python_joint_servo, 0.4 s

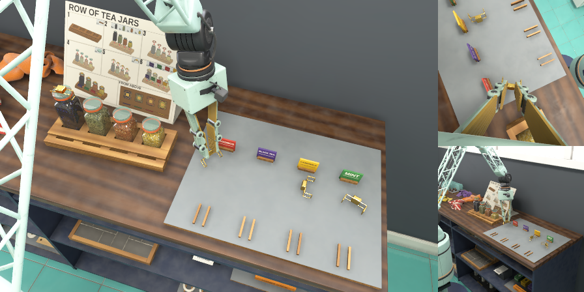R joints 11 27 120 -18 40 -54, 610 -184 912, -12 -18 -98, -85 53 0, 23. Torso joints 22. Base. Camera 50 -351 1656, 60 15 -78, 29 -96 4
arm.servo_j([0.197, 0.470, 2.086, -0.315, 0.692, -0.951])
arm.gripper.move(0.023)
torso.move(0.022)
base.move(0.000, 0.000, 0.000)

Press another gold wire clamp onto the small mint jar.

arm.servo_j([0.379, 0.427, 2.149, 0.190, 0.559, -1.549])
arm.gripper.move(0.015)
